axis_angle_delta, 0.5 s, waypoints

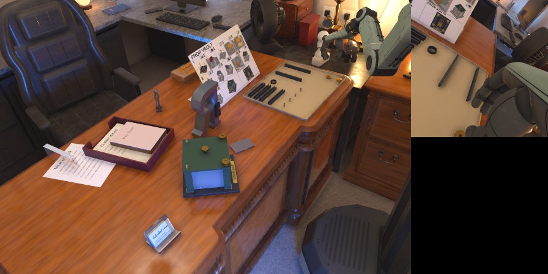R 356 -577 140, 0 2 -100, 91 -41 -1, 31, tips 20 31 148, 31 81 150, 8 81 150, -13 49 79. Base. Camera 243 1076 983, 36 -67 -65, -91 -41 -8

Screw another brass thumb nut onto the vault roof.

position: -0.5 -2.3 -6.5; rotation: -0.50 0.00 -0.87 1.7; gripper: 3.1; thumb: 0.0 0.0 0.0; index: 0.0 0.0 0.0; middle: 0.0 0.0 -0.1; ring: 0.0 0.0 -0.1
base: 0.0 0.0 0.0
